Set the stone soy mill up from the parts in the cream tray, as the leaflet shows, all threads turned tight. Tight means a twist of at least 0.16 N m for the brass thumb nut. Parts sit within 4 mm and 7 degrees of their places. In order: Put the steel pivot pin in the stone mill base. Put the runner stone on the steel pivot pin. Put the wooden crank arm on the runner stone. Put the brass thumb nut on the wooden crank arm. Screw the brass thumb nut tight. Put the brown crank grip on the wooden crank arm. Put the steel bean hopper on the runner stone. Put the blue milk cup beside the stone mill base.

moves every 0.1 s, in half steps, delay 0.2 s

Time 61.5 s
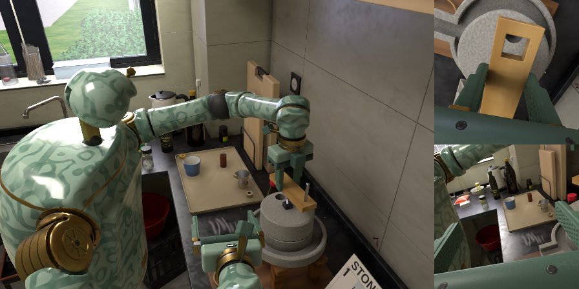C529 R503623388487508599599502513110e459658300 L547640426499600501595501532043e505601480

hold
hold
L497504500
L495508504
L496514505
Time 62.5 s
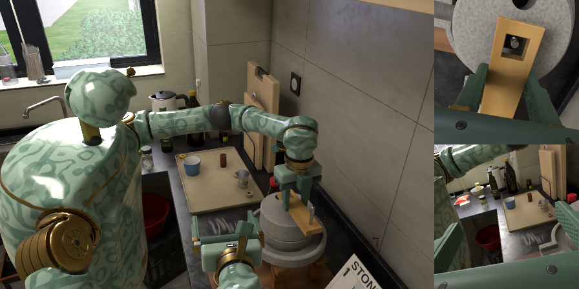C529 R503623388487508599599502513110e459658300 L548648421500600500596500527043e505606479

L500520500
L498510499
L500508497
hold
hold
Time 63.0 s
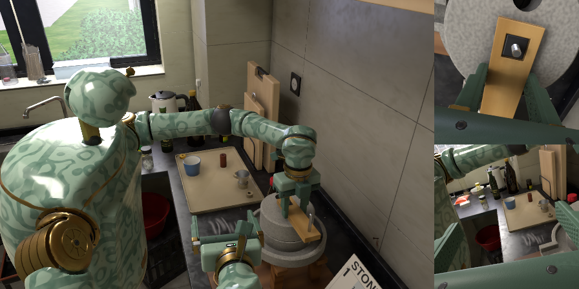C529 R503623388487508599599502513110e459658300 L548653421500600499596500527043e506609480

hold
L500504497503500500519
L500500497
hold
hold
hold
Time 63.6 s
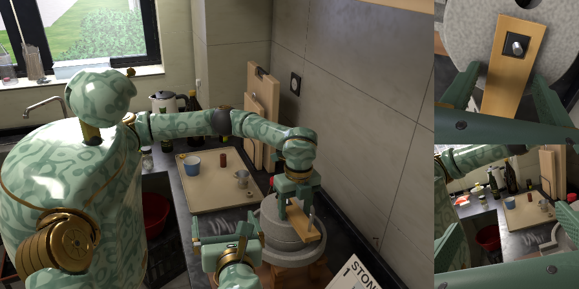C529 R503623388487508599599502513110e459658300 L548653420500600500596500527062e506608479

hold
hold
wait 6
L498468503
L492436511498500499497
L473424542
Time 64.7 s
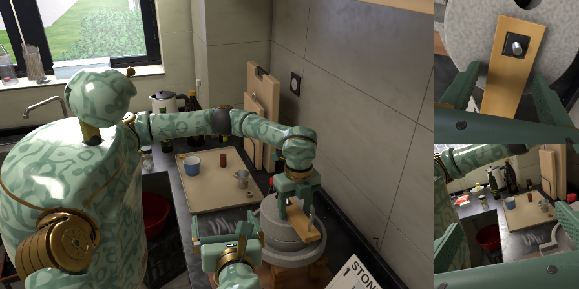C529 R503624388487508599599502513110e459658300 L548650421500600500596500527062e505606479

L456430575499502502500
L445446599500504503500
L438464608500504503496
L434476610500504503500
L434486613500504503500e451506611
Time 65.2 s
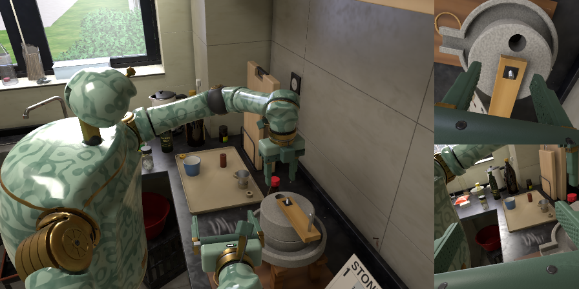C529 R503623388487508599599502513110e459658300 L537634441501600500597499525055e500598502

L433496615500504503500
L432504616500506503496
L433510615
L433514615502504504500
L434520616502504504500
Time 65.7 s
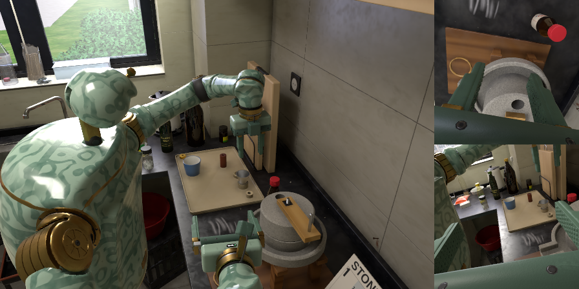C529 R503623388487508599599502513110e459658300 L519633473502600499598498521051e482601532

L436524614500504503500
L434528613500504503500
L434530613500504503497
L435536612502504501500
L437540610502504501500
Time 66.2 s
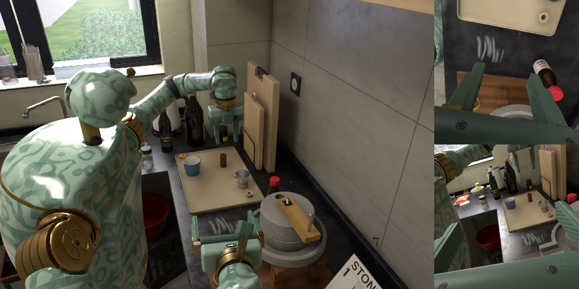C529 R503623388487508599599502513110e459658300 L502640504500600499599500517048e451608552

L435542612502506501500
L437546610
L438550608503504502500e390528497
L438554608503504502500e401524488
L439558607502504501500e411518482
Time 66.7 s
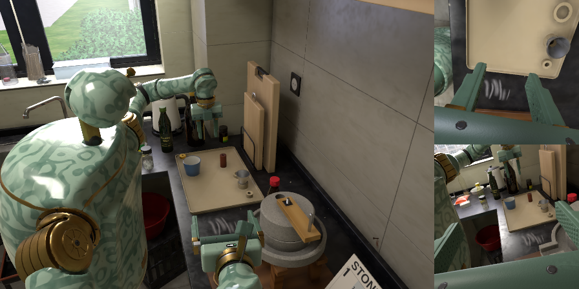C529 R503623388487508599599502513110e459658300 L486652534500600499599500513048e418617555

L437562606502504501500e420514480
L440564602503504500500e436512479
L441568601503504500500e447514480
L441574598503504502500e462516484
L443578595503504502500
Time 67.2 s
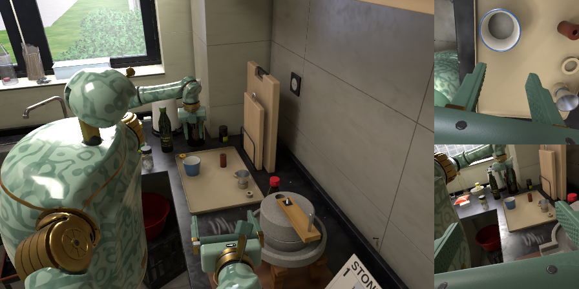C529 R503623388487508599599502513110e459658300 L471669562501600499600499509048e399621550

L445582592503504500500
L447586586503504500500
Re498500499 L451592581502504501500e506526499
Re498500499 L454592573502504501500e516530502
L473556545
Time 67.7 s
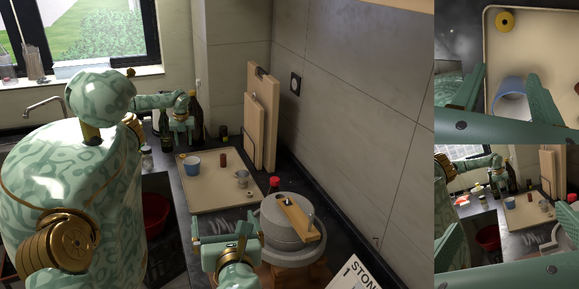C529 R503623388487508599599502513110e459658300 L457692587500600499600500505048e396626549

L489518517
hold
hold
L506528502503502500500
L510552503503502500493
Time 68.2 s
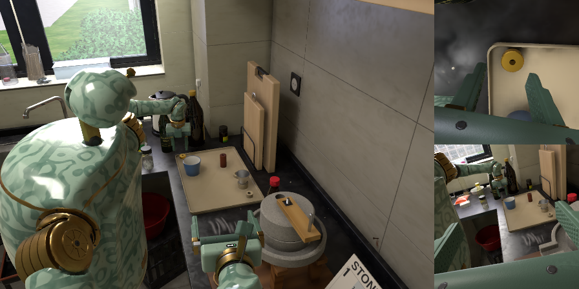C529 R503623388487508599599502513110e459658300 L454699593500600499600500504048e398629549

L509548502
L504530501
L500514500
hold
hold
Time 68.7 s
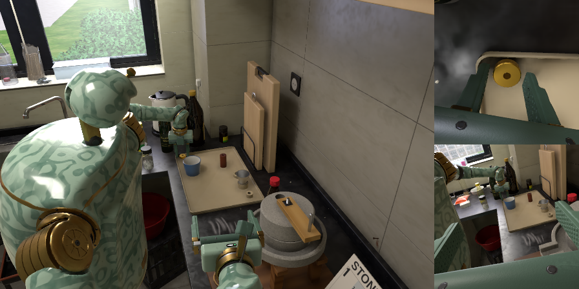C529 R503623388487508599599502513110e459658300 L456709593500600500600500504041e402632550

L498500499502500501460
hold
L498500499500500500500
L500500500
hold
hold
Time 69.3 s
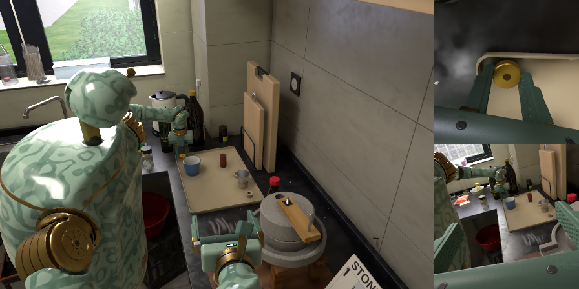C529 R503623388487508599599502513110e459658300 L456709593500600501600500504031e401632550

hold
L500498500
L503496500
L508496499
L512498497
L515498496e509506502
L512498497
L508500499
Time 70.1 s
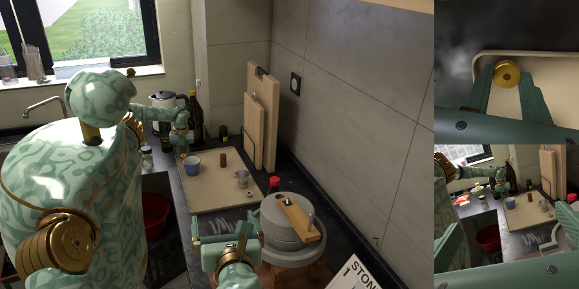C529 R503623388487508599599502513110e459658300 L458709593500600501600500504031e403632550

L506502499500500500518
hold
hold
hold
hold
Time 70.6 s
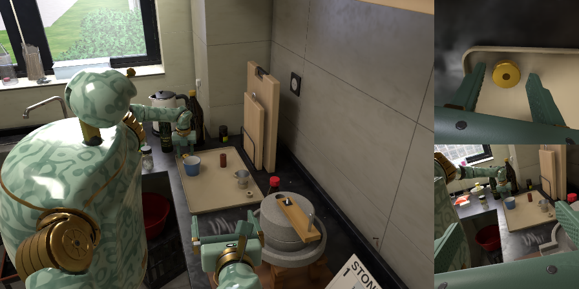C529 R503623388487508599599502513110e459658300 L460709592500600501600500504049e404632550

hold
L500480500500486500500
L500460500500470500500
L498454499500466500500
L498456499500468500500
L500474500498480499500
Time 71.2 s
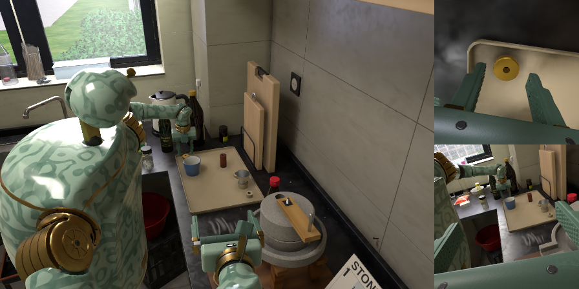C529 R503623388487508599599502513110e459658300 L460702592500600501598500521049e402630550

L500492500
L500498500500500500500
hold
L500502500
L500516500e506514499
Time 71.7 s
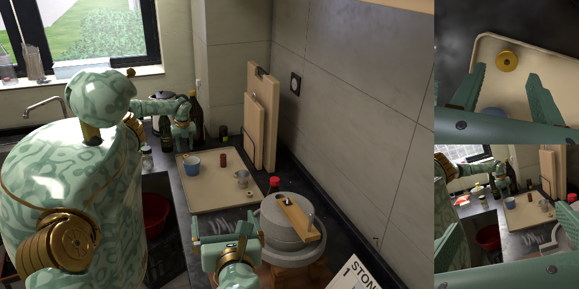C529 R503623388487508599599502513110e459658300 L460699592500600501596500530049e402629550

L501530498
L501536498
L500536500
L500534500
L500530500
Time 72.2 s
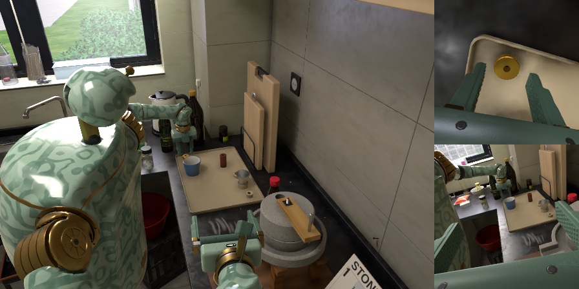C529 R503623388487508599599502513110e459657300 L460707592500600500596500530049e404632550

L498520499
L498510499
hold
hold
L498502499500500500460
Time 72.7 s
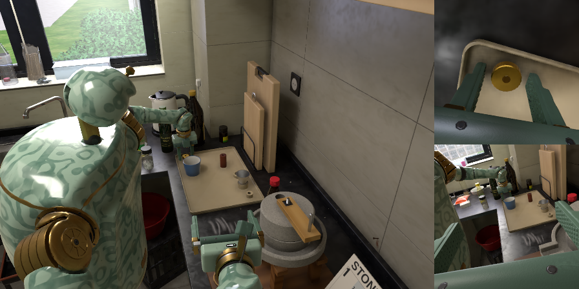C529 R503623388487508599599502513110e459657300 L460711592500600501596500530049e405634550

L498502499500500500460
L500500500
hold
hold
L500500500500500500510
